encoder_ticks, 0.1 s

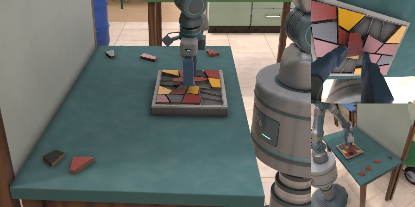R joints 15 12 134 -18 38 -149, 359 -134 79, -10 -17 -98, -50 -84 20, 43. Torso joints 140. Base. Camera 870 1006 604, -29 -85 -45, -94 33 -2
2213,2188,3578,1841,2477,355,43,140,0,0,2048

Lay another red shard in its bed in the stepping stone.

2251,2147,3659,1825,2451,388,38,140,0,0,2048
